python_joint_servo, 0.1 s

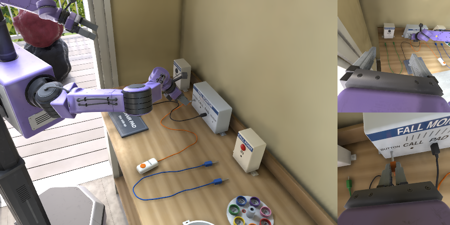R joints 109 61 56 100 35 67 62, 625 -386 62, 58 -28 -76, -43 -90 0, 15. L joints 154 51 59 134 78 40 43, 447 30 341, 64 -58 -50, -67 -74 0, 94. Torso joints 724. Camera -265 -1040 852, 60 51 -62, 66 -75 2
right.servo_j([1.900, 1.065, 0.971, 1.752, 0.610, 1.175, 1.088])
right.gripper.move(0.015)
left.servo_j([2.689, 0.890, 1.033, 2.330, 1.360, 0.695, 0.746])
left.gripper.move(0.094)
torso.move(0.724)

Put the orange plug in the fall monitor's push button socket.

right.servo_j([1.889, 1.050, 0.976, 1.718, 0.624, 1.155, 1.083])
right.gripper.move(0.000)
left.servo_j([2.682, 0.883, 1.032, 2.322, 1.360, 0.691, 0.745])
